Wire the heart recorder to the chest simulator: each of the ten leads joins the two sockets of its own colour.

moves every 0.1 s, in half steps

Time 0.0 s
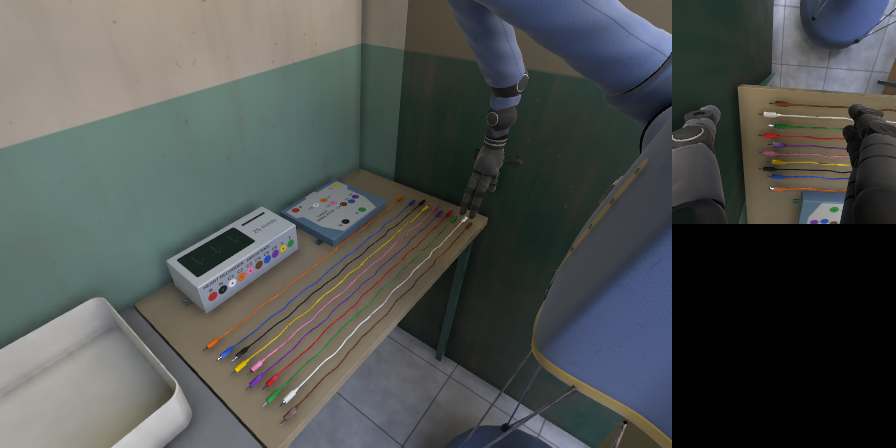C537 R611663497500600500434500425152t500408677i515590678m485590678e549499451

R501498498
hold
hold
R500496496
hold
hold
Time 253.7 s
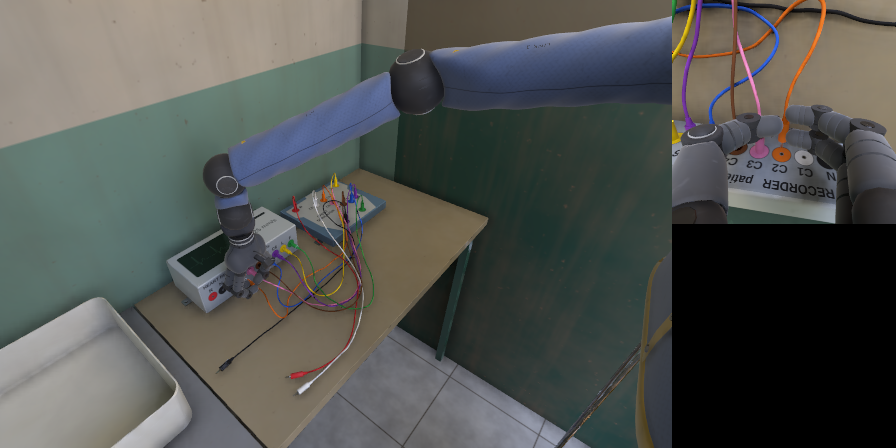C537 R441682429498599513437509423002t500487659i515511660m485513661e540556437

hold
hold
hold
R500498500t500510494i500493497m500490496
R497498501499498497500i500493496m500490495
R495498502
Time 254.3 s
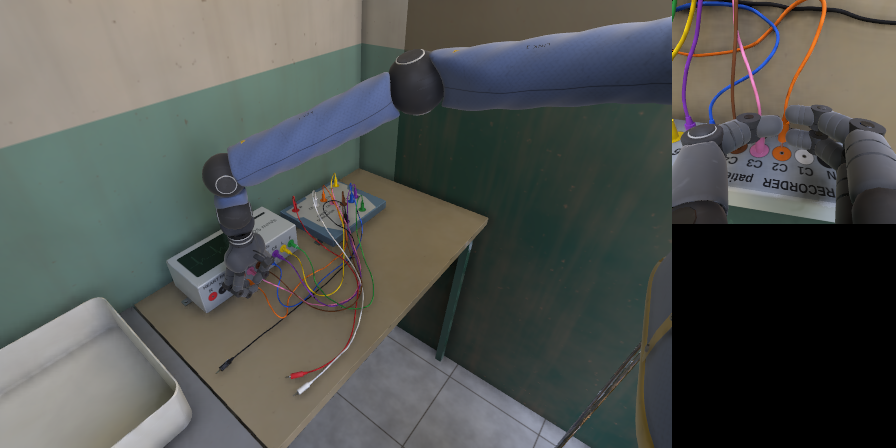C537 R441682429499599512437509422002t500487659i515510660m485513661e540556436

R492498503t500511493i500493496m500490495
R493498506
R494496504500498500500
R491496505
R491496505500500500500
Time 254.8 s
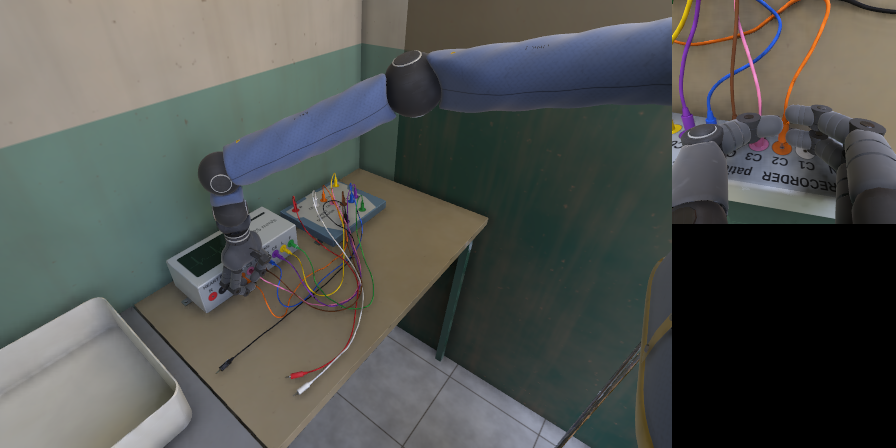C537 R438682431499599512438509422002t500487659i515510660m485513661e538556434

R491498505i500492496m500489495
R491498507t500513492i500491495m500488494
R490498509t500514491i500490494m500487493
R490498509t500515490i500489494m500486492
R487498510
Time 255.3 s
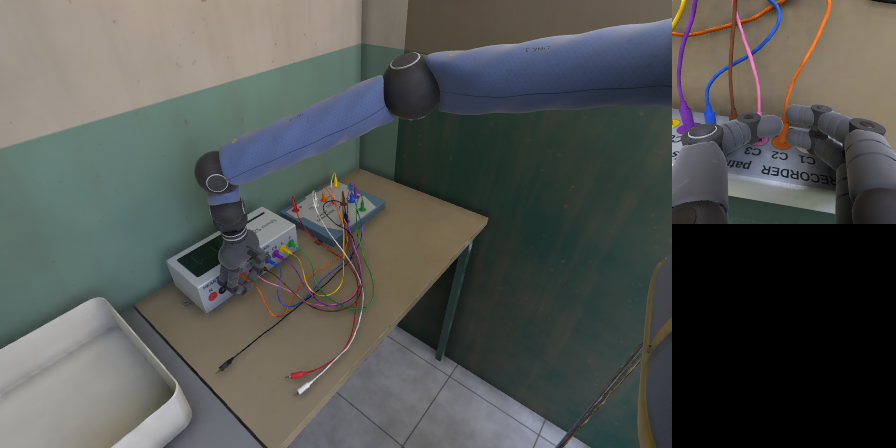C537 R437682432500599512438509422002t500487659i515510660m485513661e537557431

R487498512
R487500512
hold
R492498508
hold
hold
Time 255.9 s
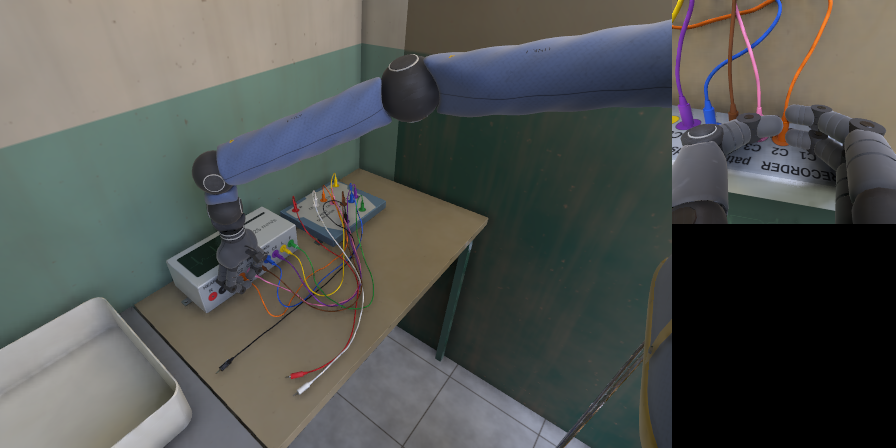C537 R436682433500599512438509422002t500487659i515511660m485513661e535557430

R496498505
R499498502
Rt500510493i500493496m500491495
Rt500502497i500501499m500498498
Rt500495499i500506500m500504499
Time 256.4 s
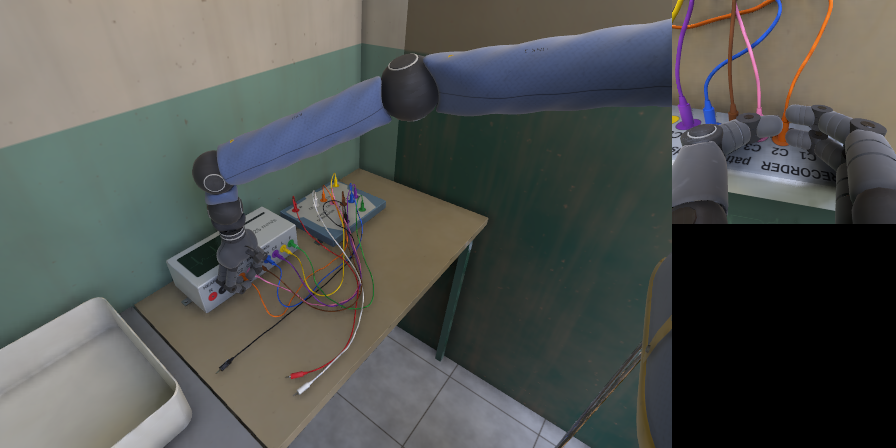C537 R436682433500599512438509422003t500487659i515512659m485513661e536557430

Rt500494499i500507500m500505499
Rt500494501i500506501
Rt500494502i500502501m500504501
hold
R501494498t500495502m500503500
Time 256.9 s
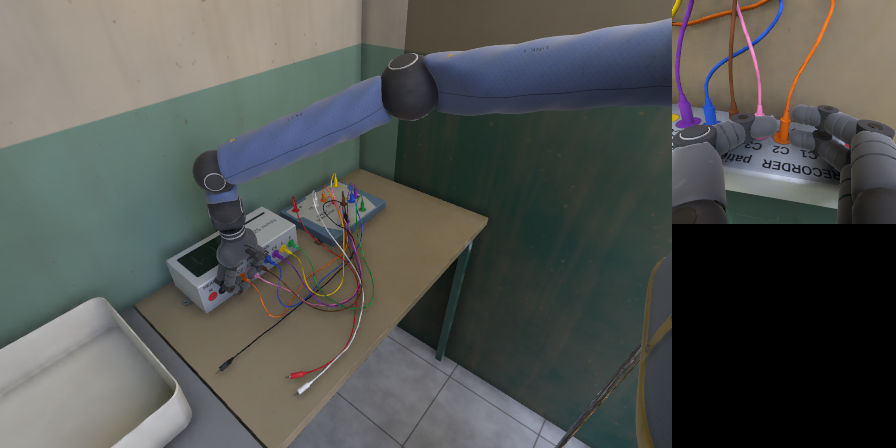C537 R436682434500599512438509422013t500482657i515517660m485517660e536557431

R503474497m500503500
R507448494500496500500t500494502i500503500m500505500e502466516
R515426485504478502500t500498500
R528418468507456503500t500501499m500501500
R546440437507444503500m500499500
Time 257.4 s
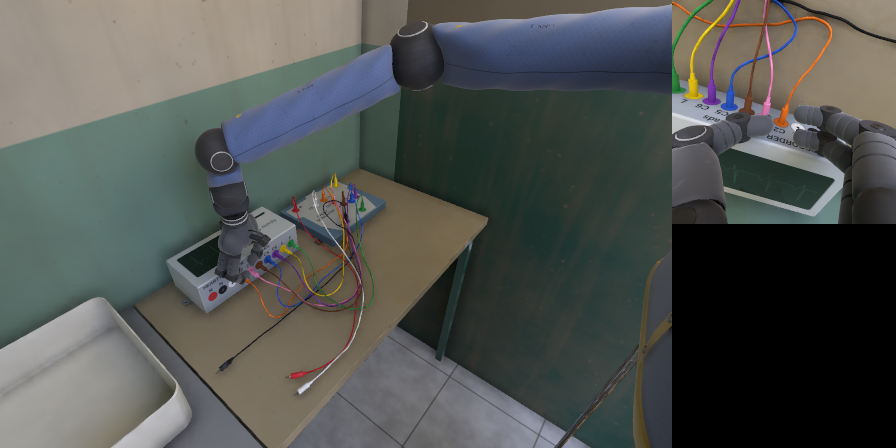C537 R440666429494599515457511410021t500477659i515520660m485522660e541545440

R560470406505440504500m500498500
R564492392500444504500e529482536
R564498392498450504500e524490527
R562504391498452506500e518494520
R563506390497452507500
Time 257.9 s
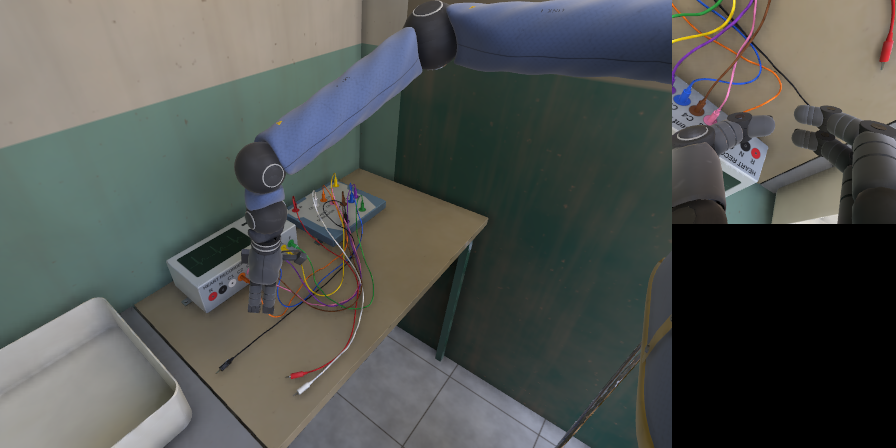C537 R456665400482598511505512401019t500478658i515520660m485520660e548538450

R565504390501452509500
R566506391504450510500
R562512398507450514500
R556516406508450516500e502512501
R551520419508456516500e499512497
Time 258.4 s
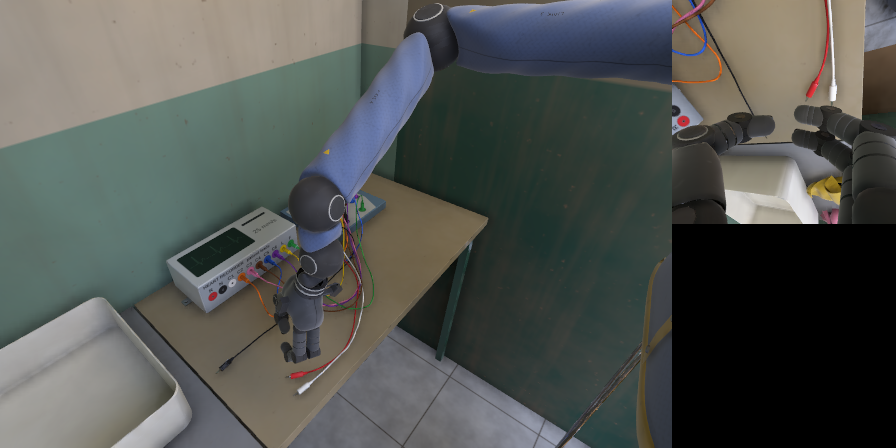C537 R471669373466594506547523415019t500478658i515520660m485520660e549540451

R541520432508464516500e498516495
R533518446507472514500
R526514459506478511500
R514508476504488506500
hold
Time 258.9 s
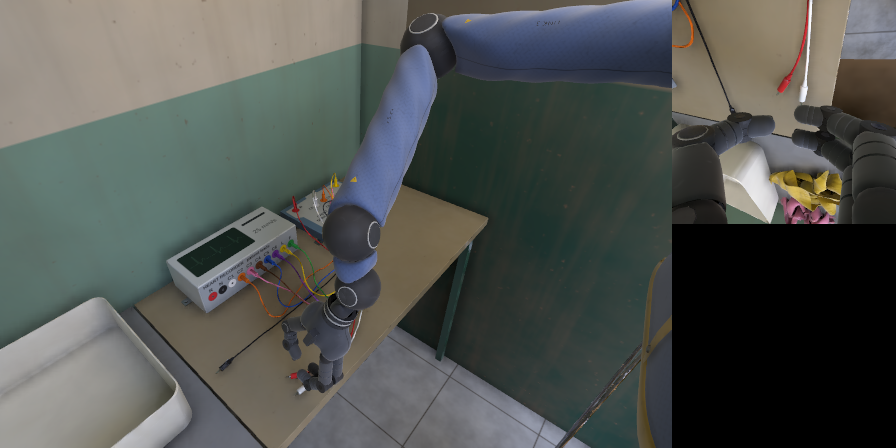C537 R477673362456590504560533427019t500478658i515520660m485520660e548543449

hold
hold
hold
hold
R503498499
hold
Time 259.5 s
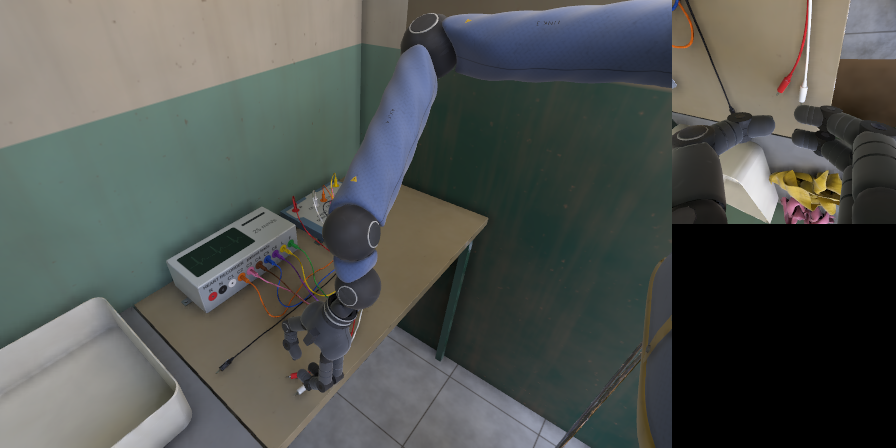C537 R477673363456590504560533427019t500478658i515520660m485520660e548543449

hold
hold
R507514503496500488500
R516528509492500473500
R517534511490502468500
R517532511491504468500
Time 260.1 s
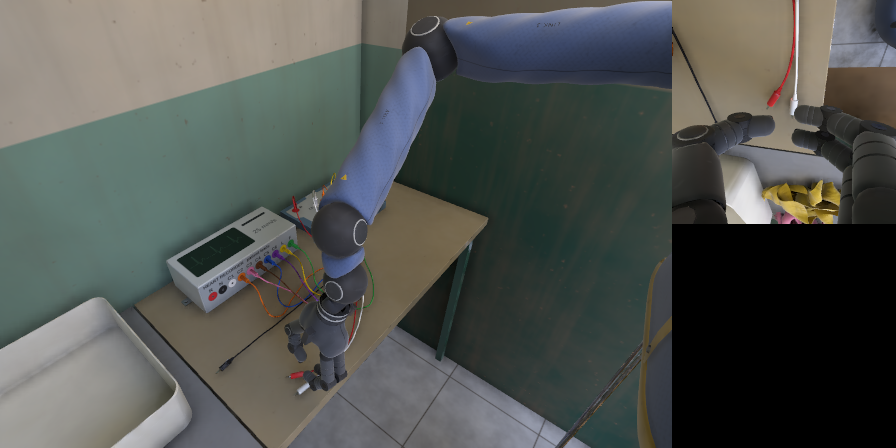C537 R481678365471596499564519425019t500478658i515520660m485520660e549545450

R515532511491502468500
R515534511491502470500e492514488
R514538508493502480500e497520492
R513542505497502490500
R510536502500500496500
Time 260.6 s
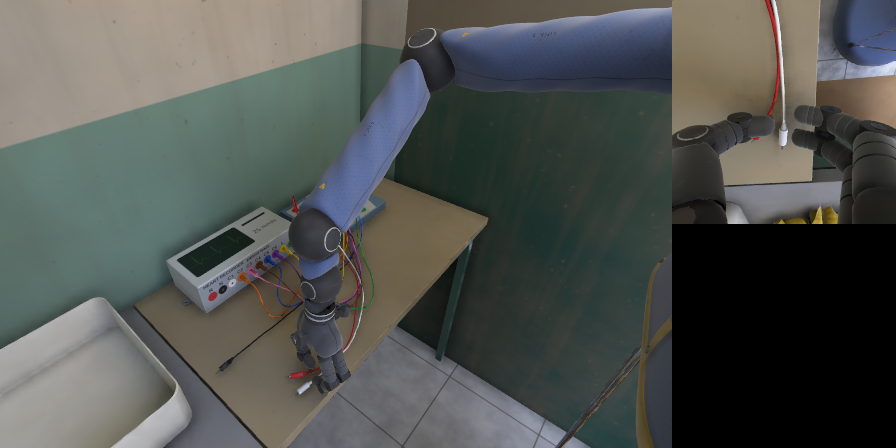C537 R485689367491599493564500423019t500478658i515520660m485520660e548550448

R503526499
R491512490
R484502481
R479498478
R477498477t500500501
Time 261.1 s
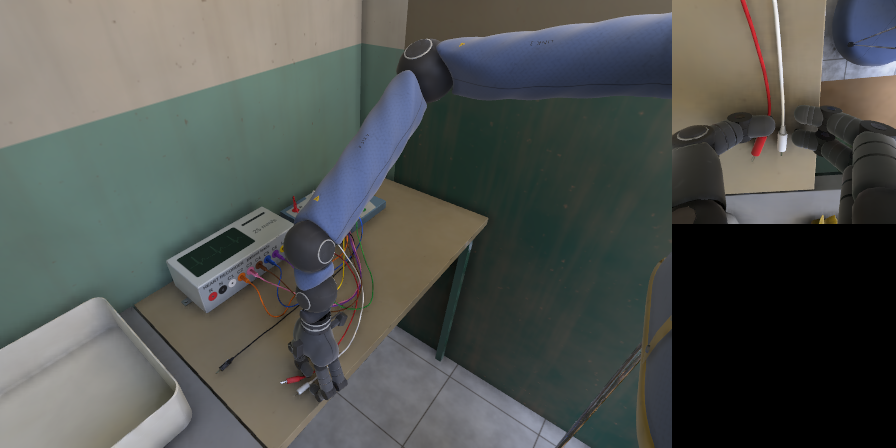C537 R482693365492599492564499423019t500479658i515520660m485520660e545554444

R479498478
R482498482
R492492488
R501488498
R508492506
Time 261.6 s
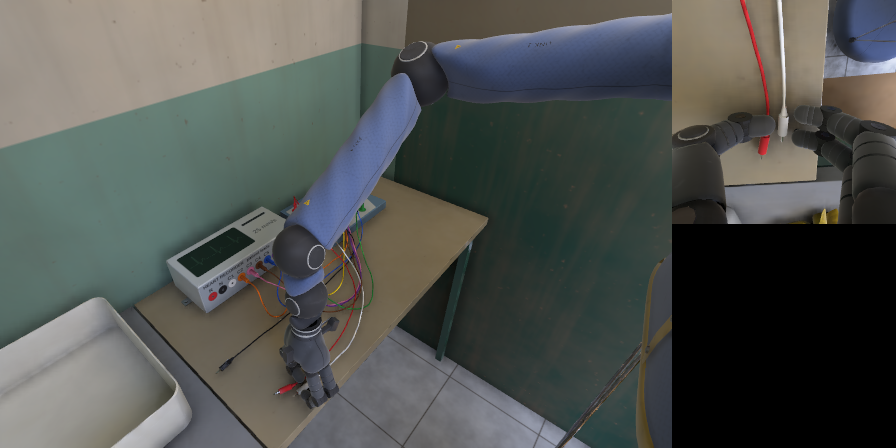C537 R479692362492599493564499423019t500479659i515520660m485520660e543553441

R512500507
R509508504
R503508499
R499504497
hold
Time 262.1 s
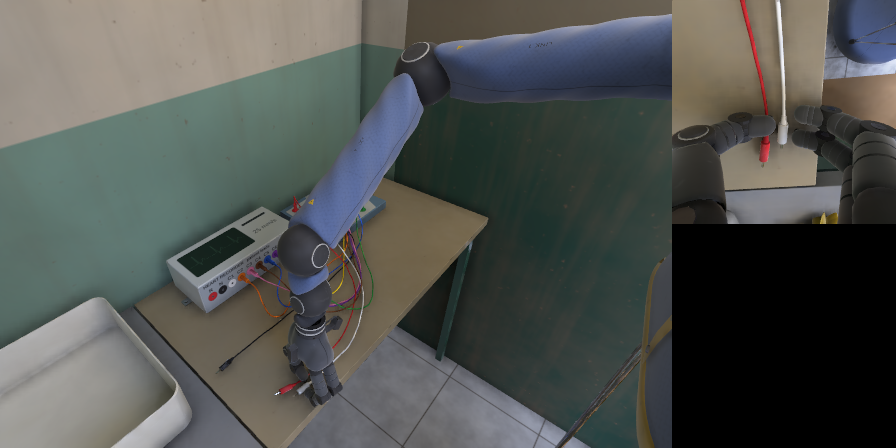C537 R480693363492599493564499423019t500479658i515520660m485520660e544554442

hold
Rt500502500i500497500m500497500
R502496496502502501500t500501499i500498499m500499499
Rt500504498i500496498m500497498
Rt500506498i500495498m500495498
R499498497t500506498i500495498
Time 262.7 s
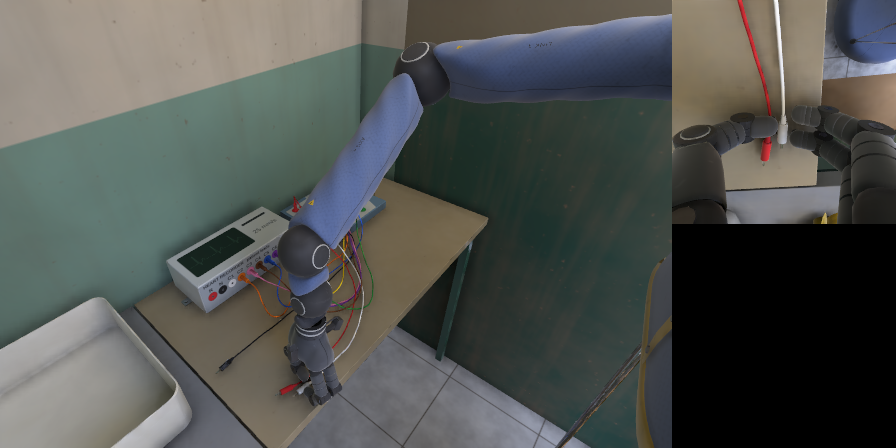C537 R480693363492599494564500423011t500483657i515516659m485517658e544554442

Rt500502502i500497502m500497502
Rt500501502i500497502m500498502
Rt500502502i500497501m500497501
Rt500503501i500495500m500495500
Rt500499500i500495500m500499500
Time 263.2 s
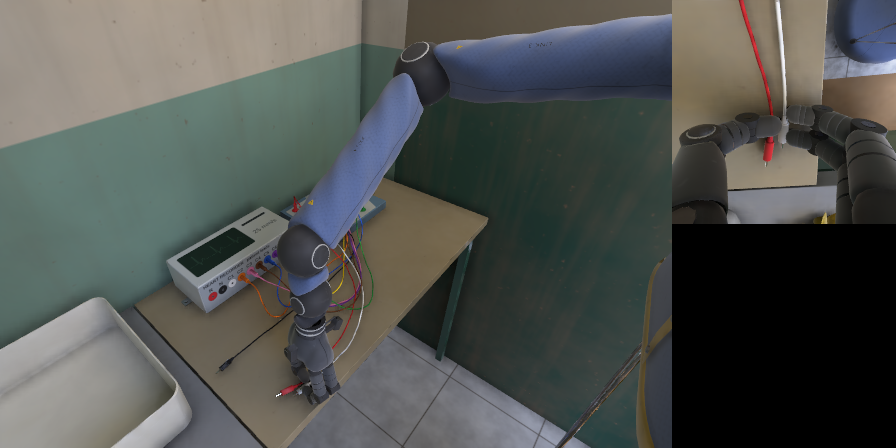C537 R480693363492599493564500423003t500486659i515511660m485513661e544554442

Ri500495500
Rt500502499i500499499m500498499
Rt500505498i500498498m500496498
Rt500506497m500495497
Rt500506497i500497498
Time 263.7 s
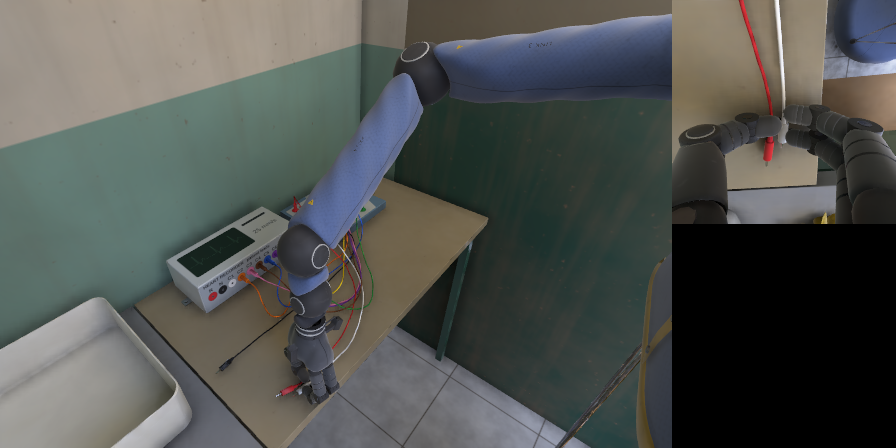C537 R480693363492599493564500423002t500486659i515509660m485513660e544554442

hold
hold
R502488496t500507496i500496497m500494497e496488498
R501474498t500508495i500495496m500492496
R499456497501504498500t500509495i500494496
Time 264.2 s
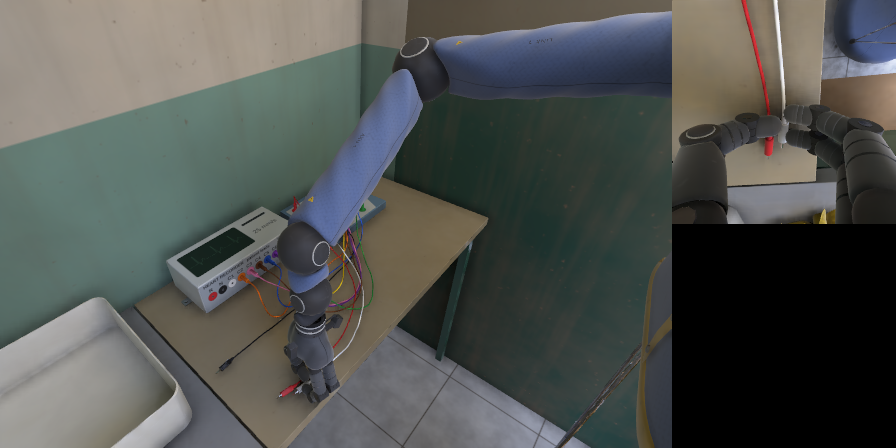C537 R480690363491599494564500423002t500486659i515509660m485513660e544551442

R500444500500508496500
R491432511502520490500
R476430527505532487500m500491496
R456450553507542488500t500511494i500493496m500490495e490470494
R438470578508550492500i500492495e496484498
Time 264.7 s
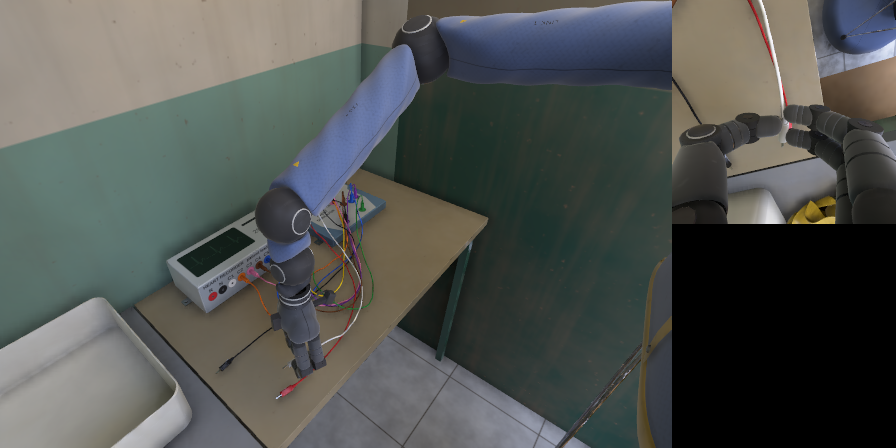C537 R475674370498600497544498410002t500486659i515509660m485513661e542542443

R433486589508554497500e500500500
R432492593509556499500t500511493m500489494e499502497
R432494593510554502500
R430494590511552505500
R433494589511552505500
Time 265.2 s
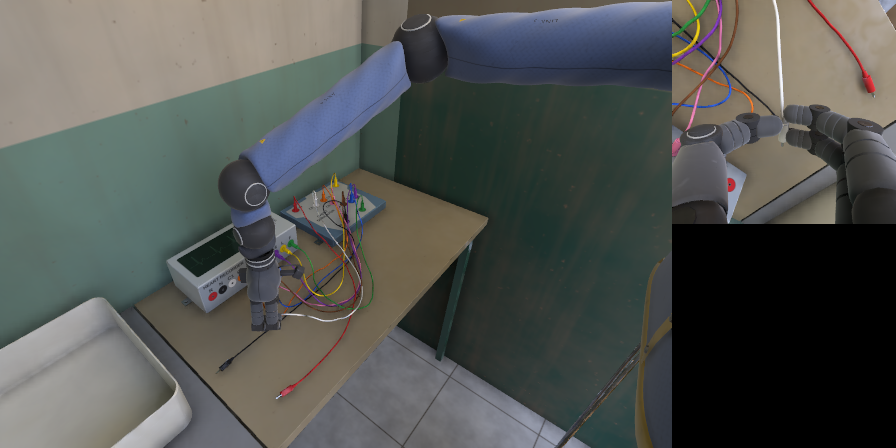C537 R457672397499600504494504400002t500487659i515509660m485513661e542543442

R434496587508552506500
R435502584508554506500e485520474
R441512575507554505500e480526466
R451528556507550505500e478538459
R461542536507542505500e480546455
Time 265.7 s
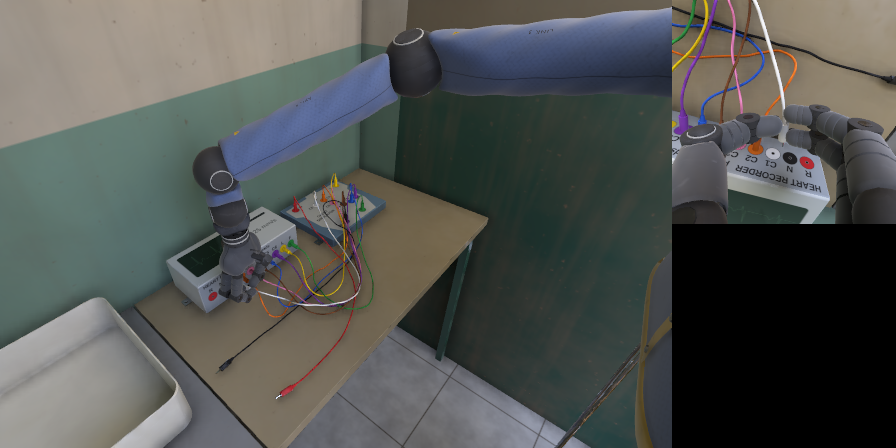C537 R441675419500600510447508416002t500487659i515509660m485513661e538549436

R470542525505526504500e483542458
R479530515e486530466
R489516506e492518477
R496504498
hold
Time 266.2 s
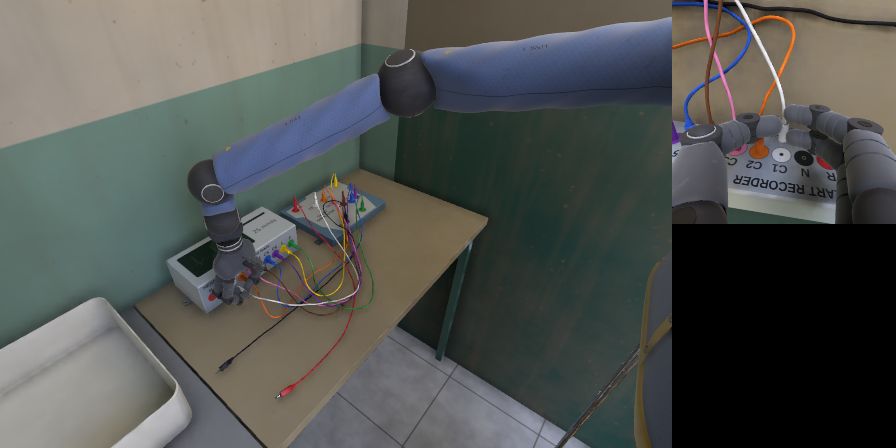C537 R436682423500599511437509423002t500487659i515509660m485513661e535555430

hold
R501498498501500503500
R499498497504502506500
R499496497508504508500
R497496497509504510500
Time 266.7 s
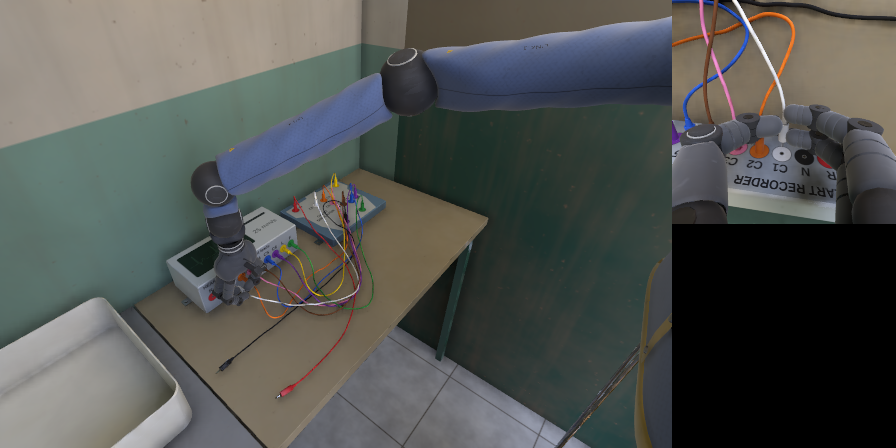C537 R436682423496599515436509424002t500487659i515509660m485513661e536554431

R496496498507502509500
R498498499504502506500
R497498503
R495498502
R495496502
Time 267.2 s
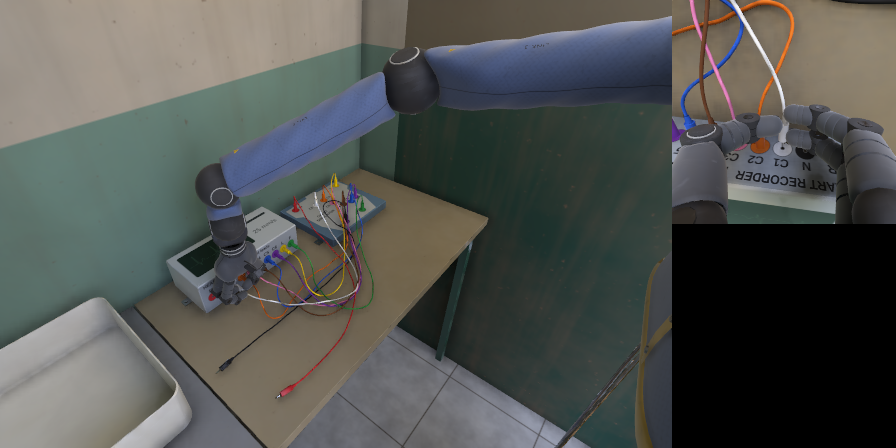C537 R434682424492598518434508425002t500487659i515509660m485513661e537555433

R496496500
R495496502
R495498502
R495498502
hold
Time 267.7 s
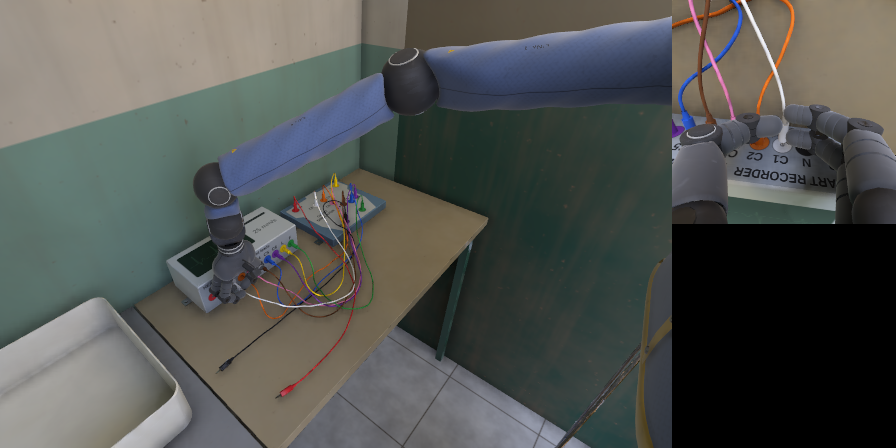C537 R433682425492598518434508425002t500487659i515509660m485513661e536555432

R501498498
hold
hold
hold
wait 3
R498498499
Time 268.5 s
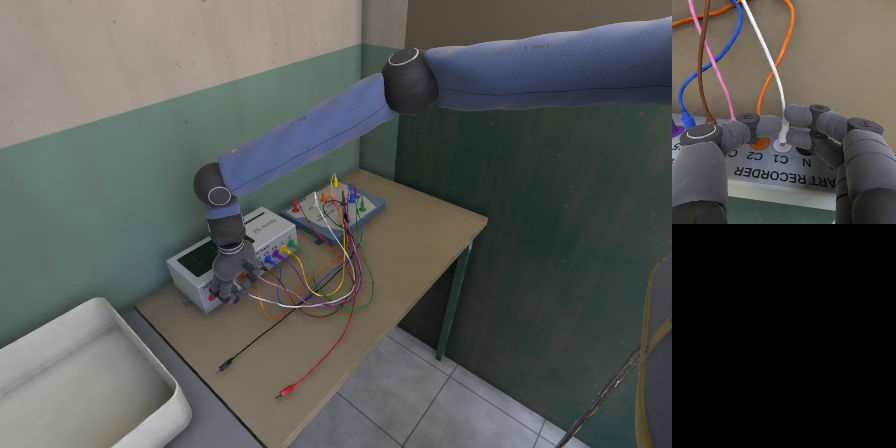C537 R433682425492598518434508425002t500487659i515509660m485513661e536555432

R496498500
R494498504
R492498503
R492498503
hold
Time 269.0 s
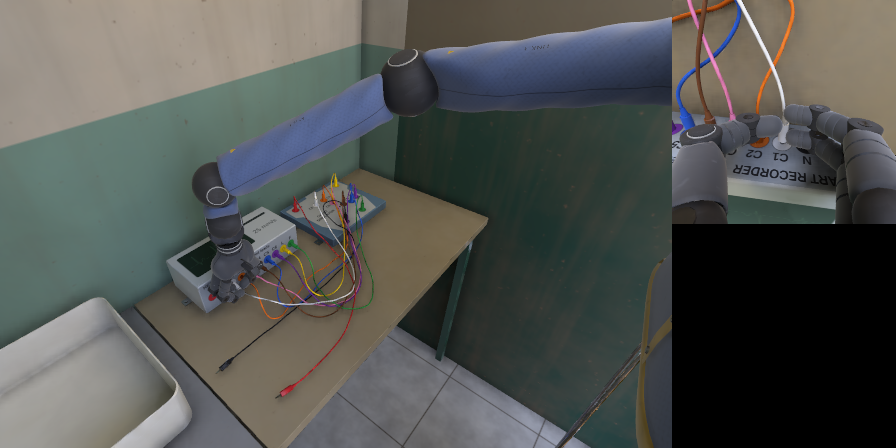C537 R432682426492598518434508425002t500487659i515509660m485513661e536555431

R495496502
hold
hold
Rt500514491i500490494m500487493
R494498504t500520487i500485491m500482490
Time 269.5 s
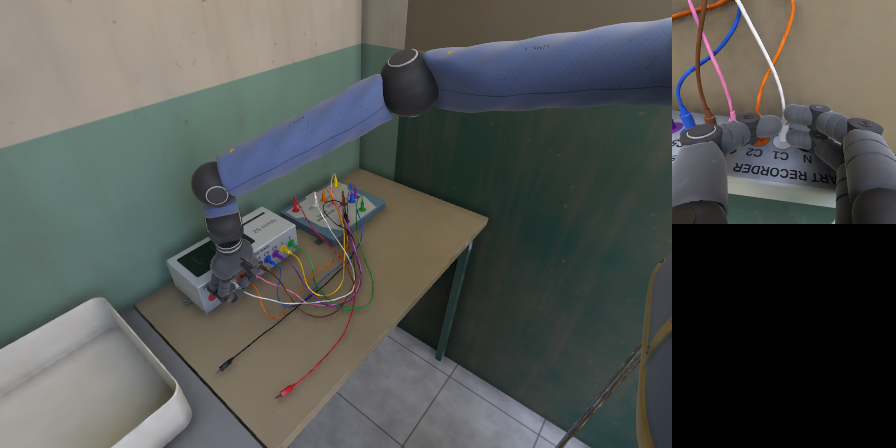C537 R432682426492598518434508425002t500487659i515509660m485513661e535555431

R491498505t500521486i500484490m500481489
R488498508
R488500508t500521485i500483490
R488500508
R487500510
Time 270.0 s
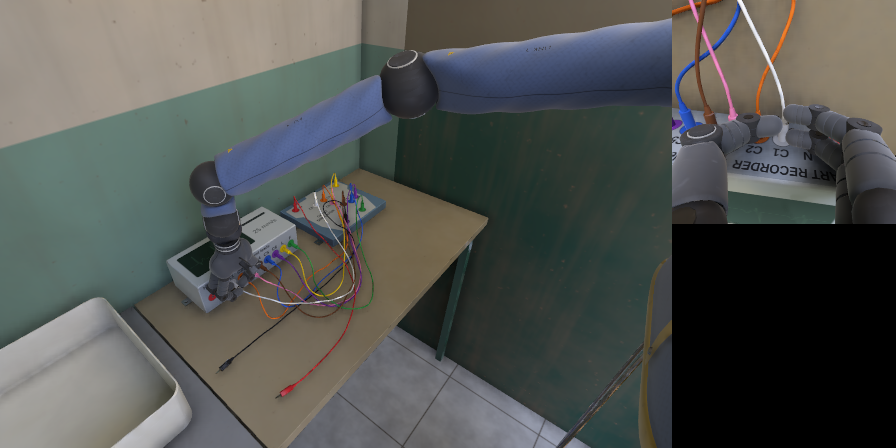C537 R431682427492598518434509425002t500487659i515508660m485513661e535555429

hold
R487500512
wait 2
R491500505
R497500501i500484489m500481489
Rt500516489i500489492m500486492
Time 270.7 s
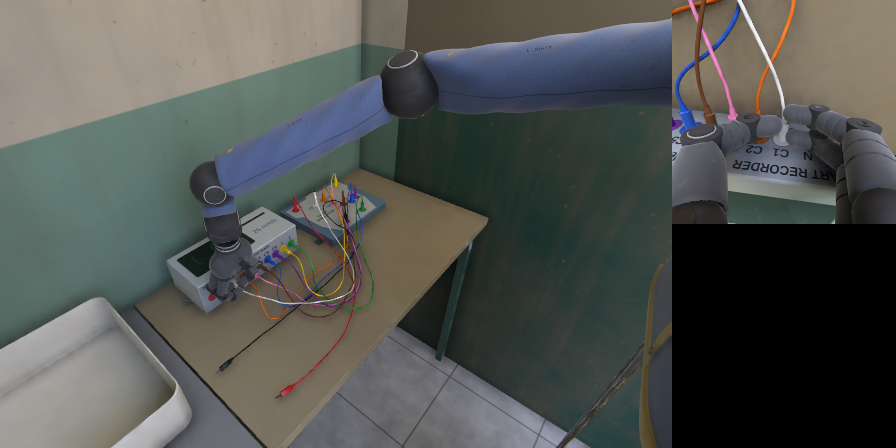C537 R431682427492598518434509425002t500487659i515508660m485513661e535555429

Rt500504495i500500497m500496496
Rt500496499i500508500m500503499
R497498501t500495500i500509500m500504499
Rt500494501i500509501m500505500
Rt500495502i500504501m500503501
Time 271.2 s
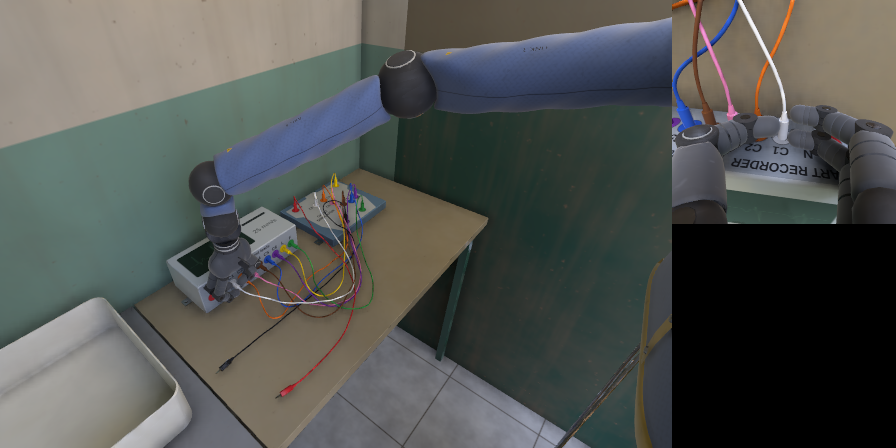C537 R430682427492598518434509425010t500484657i515517660m485516659e535555430

Rt500495502i500501501
R503494497
R503474497t500496502i500499500
R506450496500494500500t500494501i500502499m500502500
R508434490499472497500t500498500
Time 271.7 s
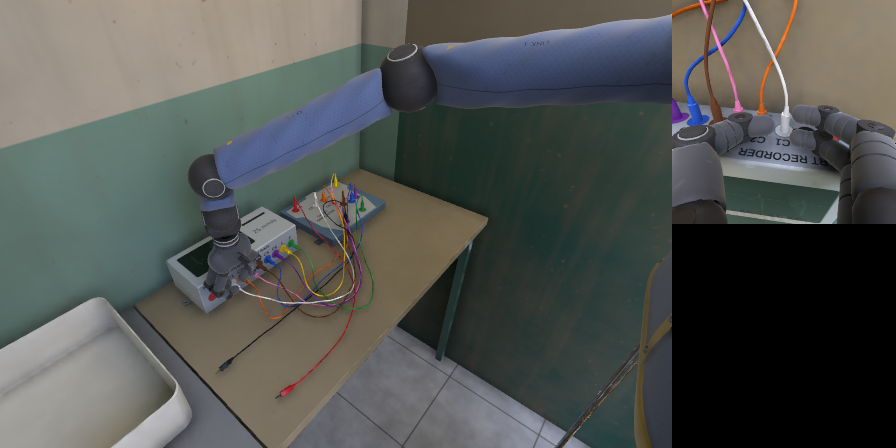C537 R431677427492598518435508424018t500478659i515518660m485518660e536552433

R514430482499450497500t500501499i500502500
R513446462496440498500e517452533
R510464444496436500500e511460522
R504484432494438504500e507476514
R501492429494442508500
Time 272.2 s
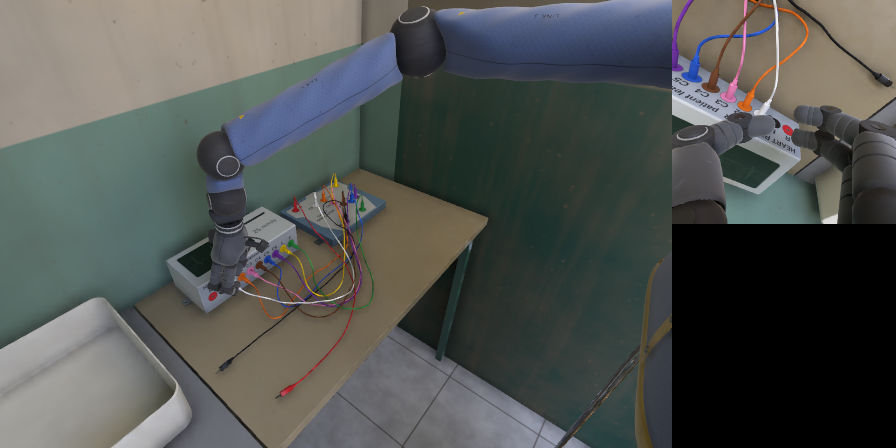C537 R433665416483598509484506402019t500478659i515520660m485520660e540539441

R504500428495446511500
R502502427497448512500
R499502428499448513500
R499504428502446512500
R501508429504444510500
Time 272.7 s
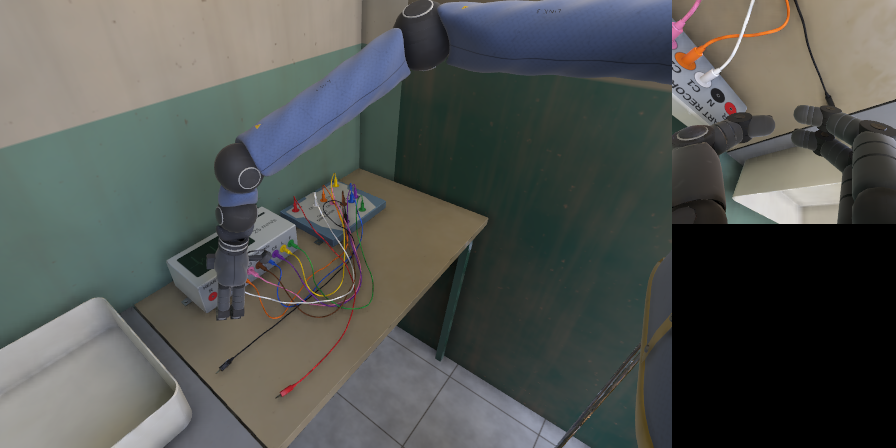C537 R432666397472596497534507406019t500478659i515520660m485520660e542537444

R501510429508446512500e485494483
R503516430510446513500e484494481
R504520432511448511500e485498479
R503520445509456510500e483504478
R503518456508466508500
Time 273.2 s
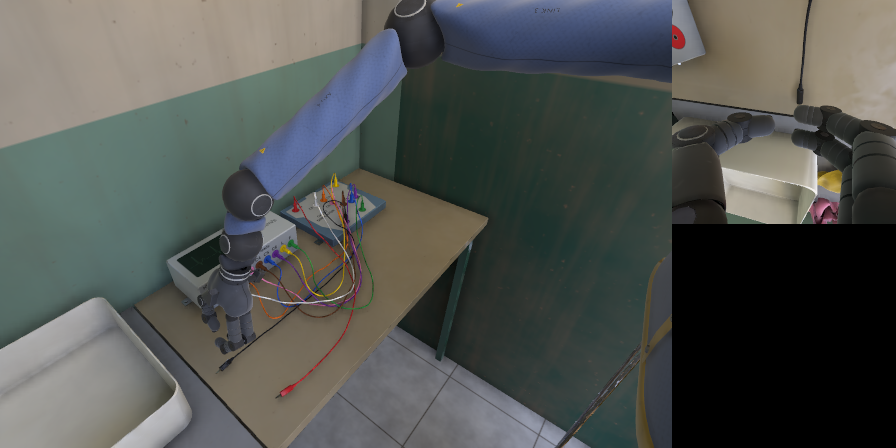C537 R432671379466594491573520434019t500478659i515520660m485520660e538534438

R501510477503482503500
hold
R501498498
R502498496500500500500
R502502496501500498500
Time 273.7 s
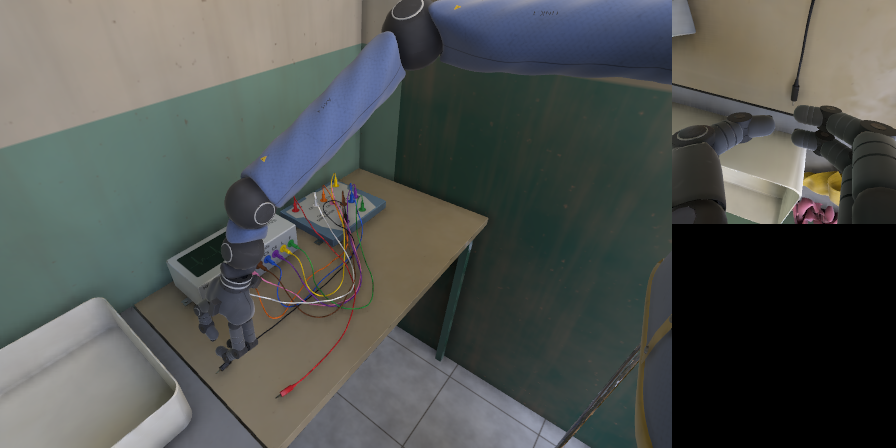C537 R432673377465593490578522441019t500478659i515520660m485520660e537535437

R502520501502502486500
R504540502502504473500
R504548502503506467500
R503550503503506467500
R503548503504504476500
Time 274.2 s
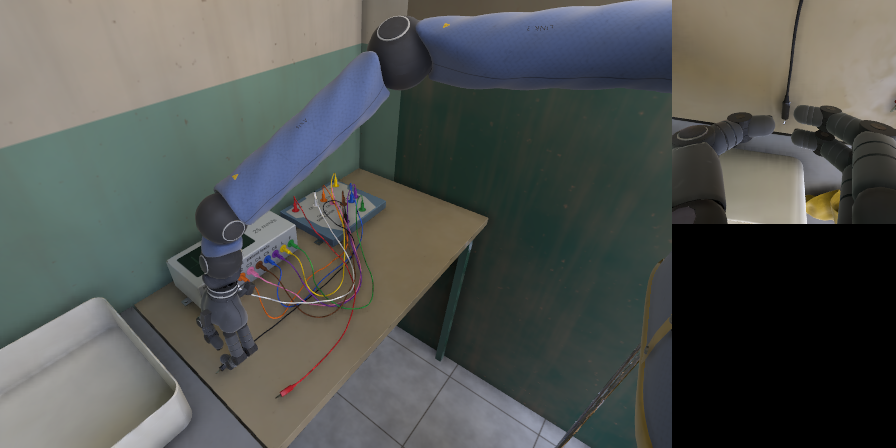C537 R433683378487599491578505438019t500478659i515520660m485520660e529541424

R506550500503502486500
R504538500
R504528500
R503512499500500500500
hold
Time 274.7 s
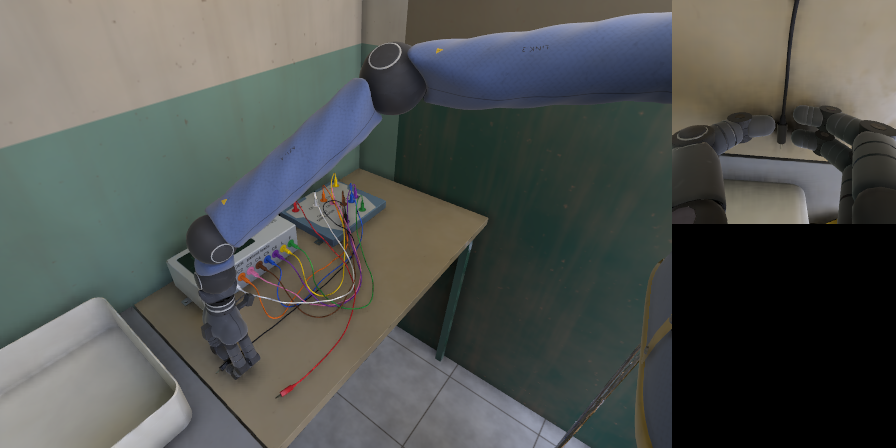C537 R434693378493599492578500437019t500478659i515519659m485520660e526549417

R501502498i500501501
hold
Rt500503500i500498501m500497500
R501500498t500502499i500500501m500498499
R499498497t500504498i500498500m500497498
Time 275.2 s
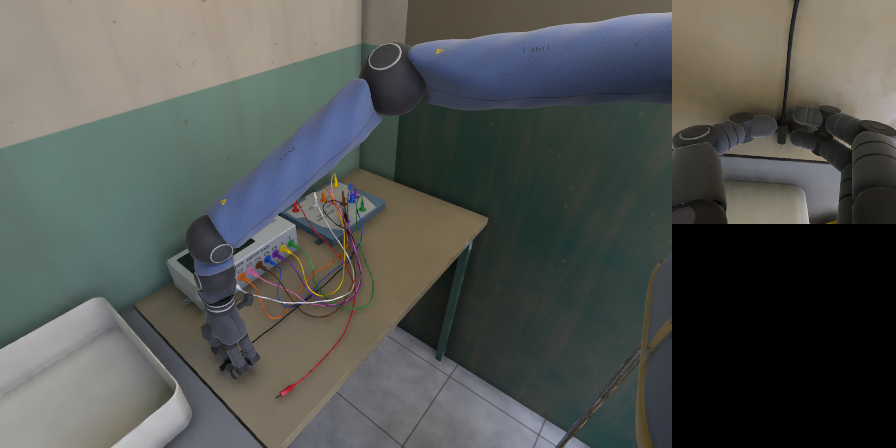C537 R434693378494599492578500437015t500481658i515519659m485518660e526549417

Rt500506498i500496499m500495498
Rt500506498i500495499m500495498
hold
Rt500504499i500496499m500496499
hold
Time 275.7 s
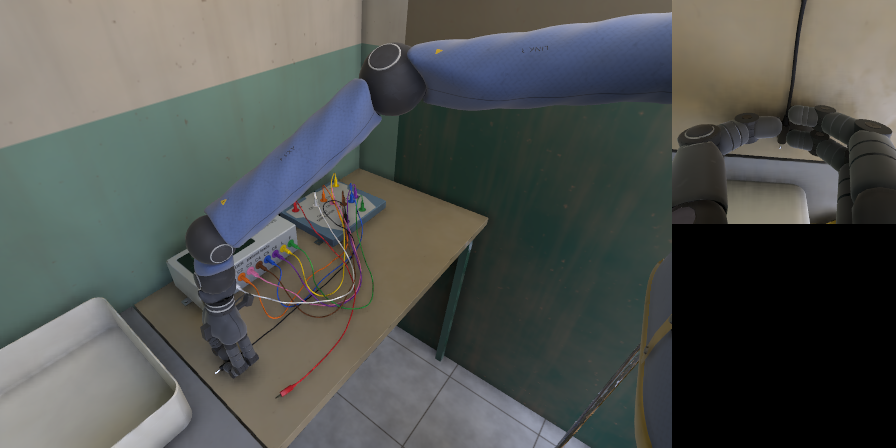C537 R434693378493599492578500437005t500486657i515513658m485514658e526549417

Rt500504498i500497499m500496499
Rt500504498i500497499m500495499
Rt500505498i500497499
Ri500497499
Ri500497499m500494498
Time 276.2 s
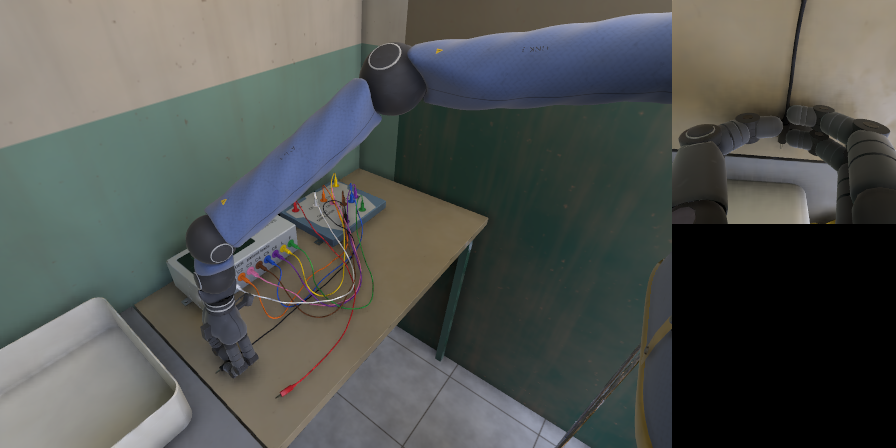C537 R434693378493599492578500437004t500487657i515512658m485513659e526549417

Ri500496499
Rt500506497
hold
hold
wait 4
R501486498t500509495i500494497m500491496
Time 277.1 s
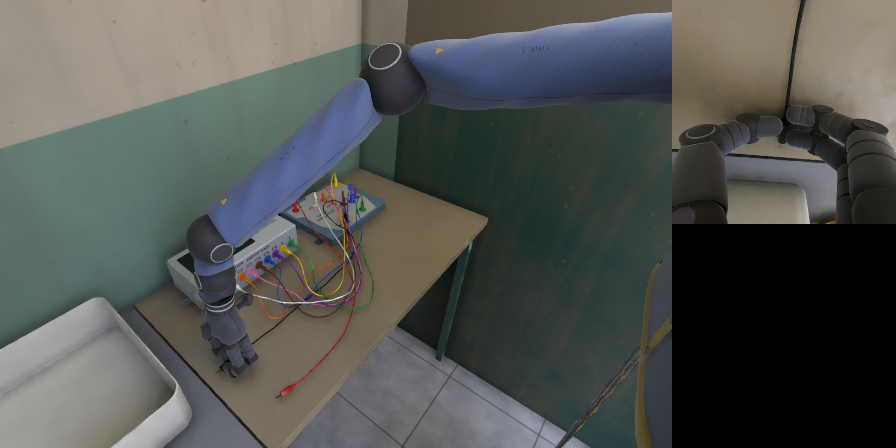C537 R434693378493599492578500437003t500487658i515511659m485513660e526549417

R501472498500502500500
R501456498500512500500t500510495i500493497e503478510
R503446499498522499500m500490495e501472513
R500440504497540497500t500510494
R502442512494558493500
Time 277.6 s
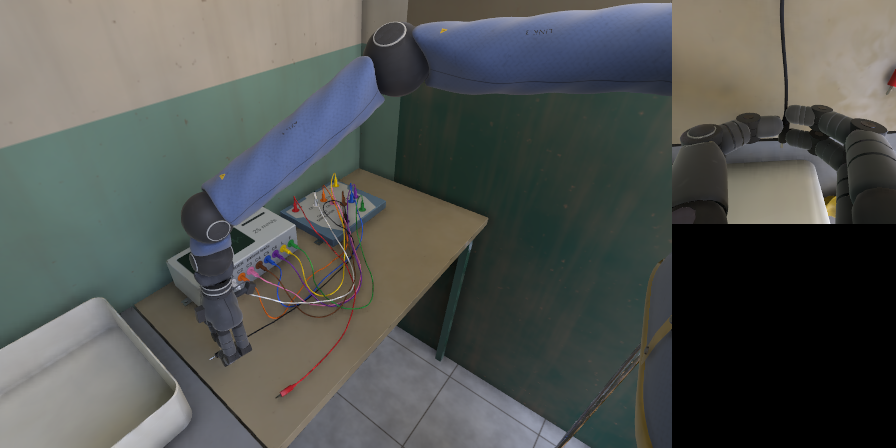C537 R434680379492599492561498420002t500487658i515511659m485513660e528542422

R504450528492564492500
R505466545492562492500
R506478554493560491500
R505486556496560490500
R505490556502560490500
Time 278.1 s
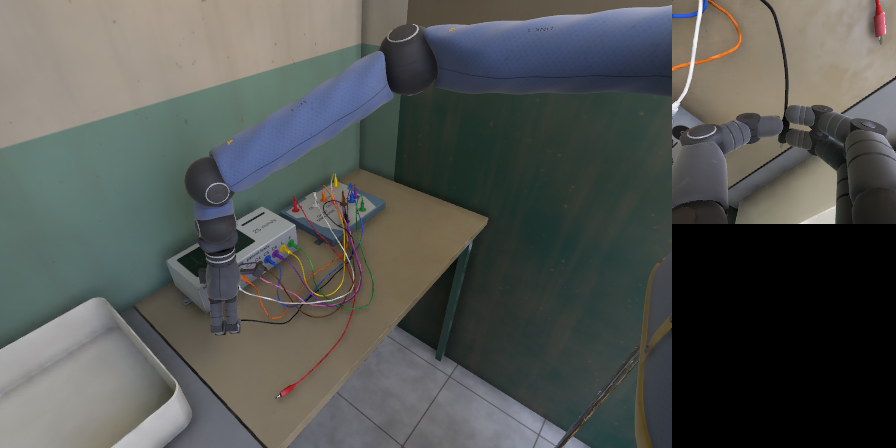C537 R435673393494599490505490401002t500487658i515511659m485513660e535545433

R505492556508558490500e499508497
R503494555515556491500
R502496557521556491500
R501504555522552494500
R497512550518548499500
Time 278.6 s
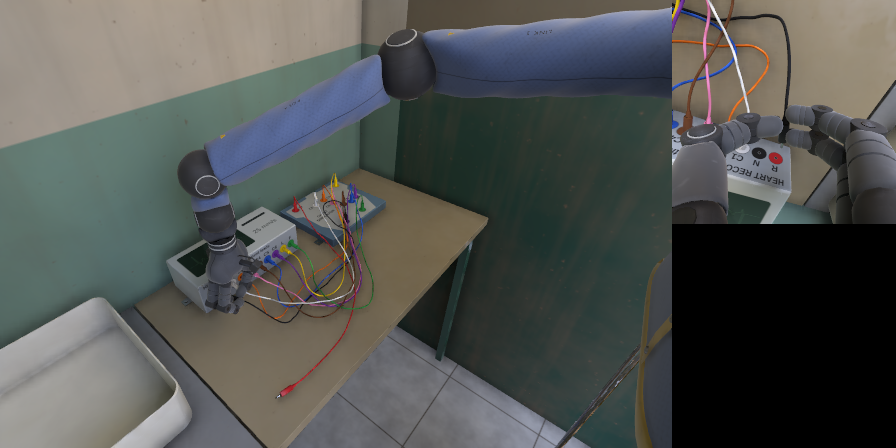C537 R436673409499600506454505411002t500487658i515511659m485513660e534547431

R488526540514544502500
R479538530512538503500
R476538521509522504500
R479532515
R488516508502500501500
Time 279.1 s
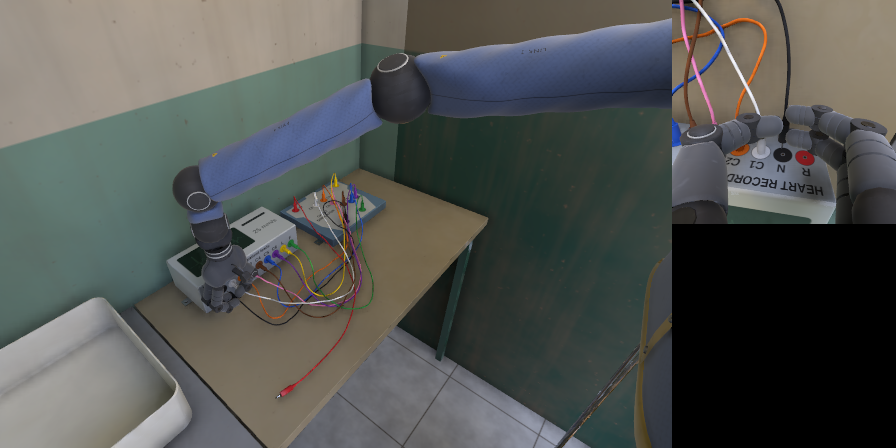C537 R431682417500599512435509424002t500487658i515511659m485513660e530555423

hold
hold
hold
Rt500512493i500492496m500488495
R498498499501496503500t500513492i500491495m500487494
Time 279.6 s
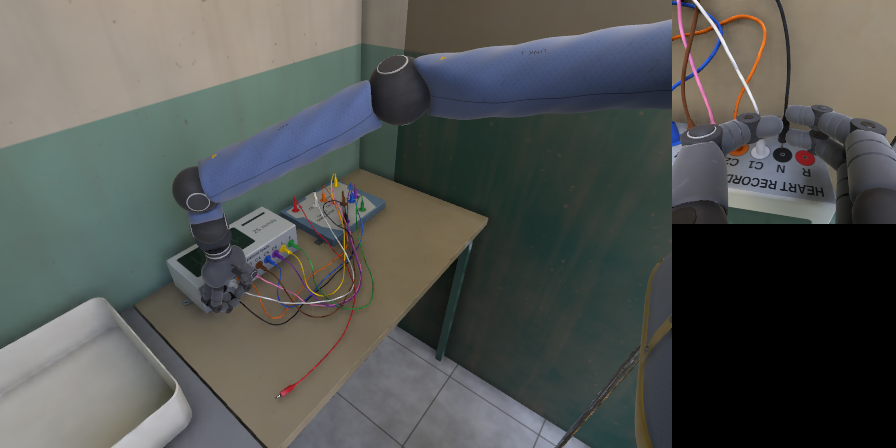C537 R431682417499599512436509424002t500487659i515511659m485513660e530555422

R496498500501494503500t500514491i500490495m500487493
R495498502502496501500m500486493
R492498503
R492498503
R493496506
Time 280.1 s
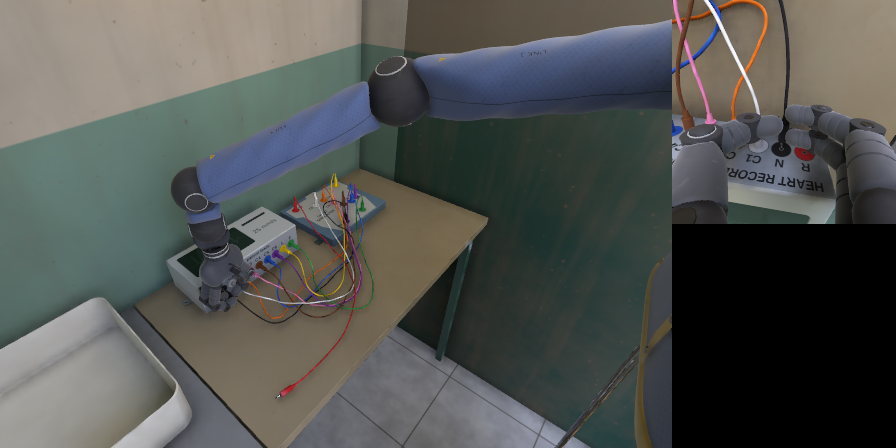C537 R429682419498599513438509422002t500487659i515510659m485513661e529555420

R494496504
R494496504
R493498506
R491498507
R491498507
